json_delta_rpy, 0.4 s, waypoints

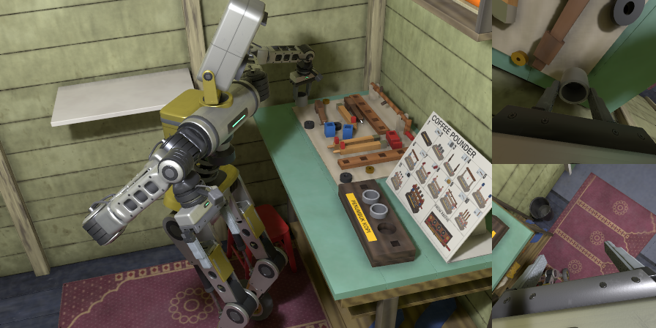R 336 -470 362, 42 0 -91, 0 -100 0, 110. L -12 727 89, -15 10 -98, -52 -86 -1, 54. Base. Camera 853 -1163 1162, -44 70 -57, 87 49 -7

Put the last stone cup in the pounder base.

{"right": {"position": {"x": 0.0, "y": -0.2, "z": 0.3}, "rotation": {"roll": 0.0, "pitch": 0.1, "yaw": 0.0}}, "left": {"position": {"x": 105.2, "y": -116.8, "z": 51.2}, "rotation": {"roll": -0.4, "pitch": 0.2, "yaw": -17.3}, "grip": 0.40}}
